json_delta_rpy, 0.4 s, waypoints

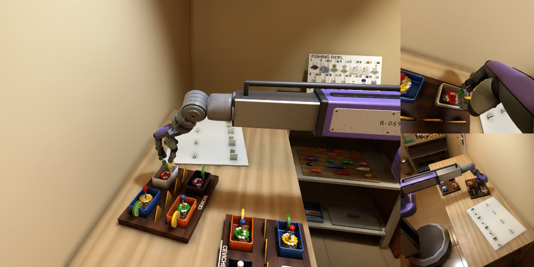R 818 8 115, 0 -2 -100, 90 -44 1, 18, tips 15 31 122, 23 64 123, 6 64 123, -8 31 78, -18 32 69. Base. Camera 536 736 599, 20 -86 -46, -97 -23 1

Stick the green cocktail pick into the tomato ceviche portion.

{"arm": {"position": {"x": -9.8, "y": -3.9, "z": 1.8}, "rotation": {"roll": 0.8, "pitch": 0.2, "yaw": 0.0}, "grip": 0.20, "thumb": {"thumb_x": -0.1, "thumb_y": 0.1, "thumb_z": 0.0}, "index": {"index_x": 0.0, "index_y": 0.1, "index_z": -0.1}, "middle": {"middle_x": 0.0, "middle_y": 0.2, "middle_z": -0.1}, "ring": {"ring_x": 0.0, "ring_y": 0.0, "ring_z": -0.2}, "little": {"little_x": 0.0, "little_y": 0.0, "little_z": 1.6}}, "base": {"forward": 0.0, "left": 0.1, "turn_left": 0.0}}
